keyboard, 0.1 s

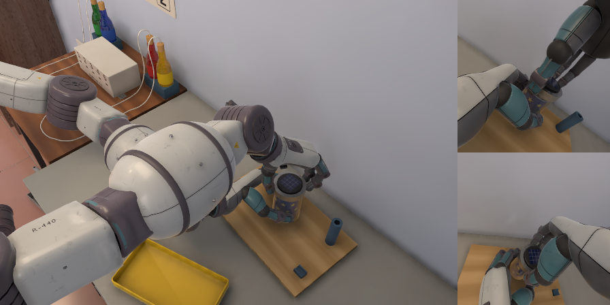R 136 683 534, 1 100 2, 98 -2 20, 66, tips 20 14 153, 34 101 154, 9 100 154. L 140 758 527, 87 43 -24, -26 -1 -97, 57, tips 22 -24 153, 30 -99 155, 6 -103 154. Camera 809, 0 74 68, 100 0 0

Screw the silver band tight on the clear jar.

R> e10 x15 thumb 1 0 1 L> x15
